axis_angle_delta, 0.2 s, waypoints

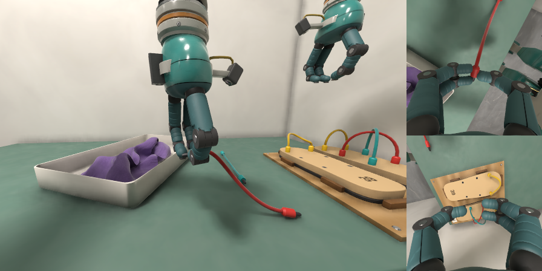R 551 -266 220, 1 0 -100, 100 0 1, 24, tips 0 -21 130, 12 20 131, -12 20 131. L 377 31 88, 1 -5 -100, -91 -42 1, 5, tips 0 12 128, 12 -10 130, -12 -10 129. Base. Camera 195 5 162, 98 5 -20, 6 -100 0

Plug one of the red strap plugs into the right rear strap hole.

right position: 0.0 0.0 -0.1; thumb: 0.0 -0.1 0.0; index: 0.0 0.0 0.0; middle: 0.0 0.0 0.0
left position: 2.1 -1.8 4.4; rotation: -0.84 -0.17 -0.51 4.6; gripper: 0.0; thumb: 0.0 -0.9 -0.6; index: 0.0 1.0 -0.5; middle: 0.0 0.8 -0.4
base: 0.0 0.0 0.0
